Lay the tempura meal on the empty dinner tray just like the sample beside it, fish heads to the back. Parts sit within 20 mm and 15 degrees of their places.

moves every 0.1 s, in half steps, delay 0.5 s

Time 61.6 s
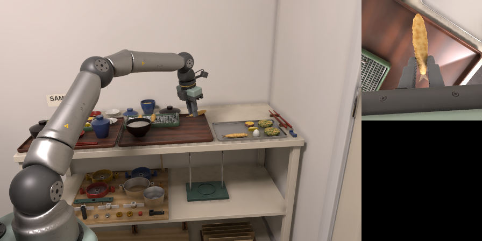C522 R504617544513598512566500425017e431553475

R428500525500464500500e473486492
R428500525500462500500e474490494
R428500525500462500500
R428500525500464500500
R428504525500464502500
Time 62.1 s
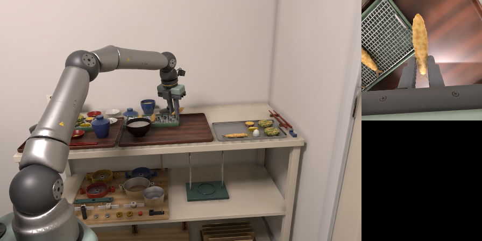C522 R484617551508598515588500453017e421548474

R432516523500466502500
R442532520500470500500
R463546513500480500500
R481550507500490500500
R494536502
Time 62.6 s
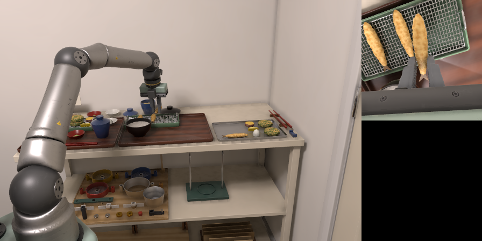C522 R461617558502599517600500491017e414545472

R498518502
R500508500
R502506500500500500504
R500502500
hold
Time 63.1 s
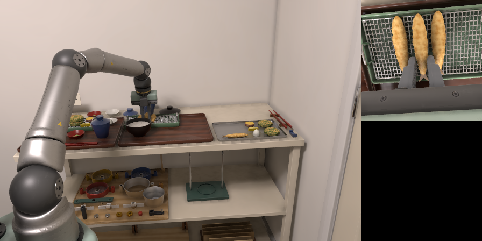C522 R452628561499599517600500507017e411547474

hold
R502476498500502500500e494496496
R508456495500506500500e497490492
R535452483500518502500e509488491
R569464469498534502504
R587478461496544504500
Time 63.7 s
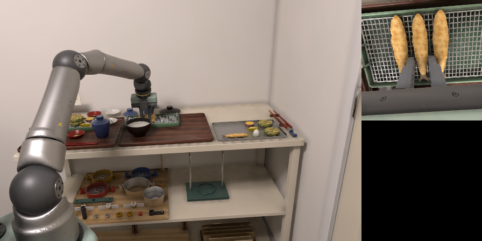C522 R452629562499599517600500507021e411548475

R592490457496548504500
R598496455496550504500
R594496455496548504500
R596496457496548502500
R594494455496548502500e540518507
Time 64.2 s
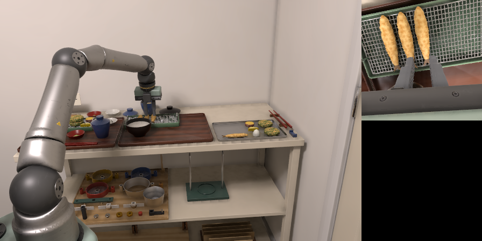C522 R461620558501599517600501493025e413546473

R594494455498548502500e544520507
R594496455498548502500e552522504
R596494455496550504500e560530503
R594494457496548504500e564534501
R594496455496548502500e568538497
